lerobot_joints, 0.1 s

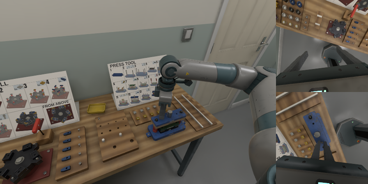R joints 82 61 -78 126 -90 97 8, 482 -311 953, -1 0 -100, -83 56 0, 14. L joints 113 76 -81 128 -65 110 -99, 391 402 1125, 0 0 -100, 41 -91 0, 128. Torso joints 684. Base. Camera 134 -34 1423, 73 -31 -61, -39 -92 0
{"right_j1.pos": 82.1, "right_j2.pos": 60.7, "right_j3.pos": -77.5, "right_j4.pos": 125.6, "right_j5.pos": -89.9, "right_j6.pos": 97.0, "right_j7.pos": 8.3, "right_grip.pos": 11, "left_j1.pos": 112.8, "left_j2.pos": 75.7, "left_j3.pos": -81.2, "left_j4.pos": 128.0, "left_j5.pos": -65.4, "left_j6.pos": 110.2, "left_j7.pos": -98.7, "left_grip.pos": 100, "t1.pos": 683.9, "forward.pos": 0.0, "left.pos": 0.0, "turn_left.pos": 0.0}

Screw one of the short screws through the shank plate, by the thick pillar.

{"right_j1.pos": 82.0, "right_j2.pos": 60.9, "right_j3.pos": -77.0, "right_j4.pos": 125.7, "right_j5.pos": -89.7, "right_j6.pos": 97.2, "right_j7.pos": -24.2, "right_grip.pos": 11, "left_j1.pos": 113.0, "left_j2.pos": 75.6, "left_j3.pos": -81.1, "left_j4.pos": 127.9, "left_j5.pos": -65.2, "left_j6.pos": 110.4, "left_j7.pos": -98.6, "left_grip.pos": 100, "t1.pos": 682.0, "forward.pos": 0.0, "left.pos": -0.1, "turn_left.pos": 0.0}
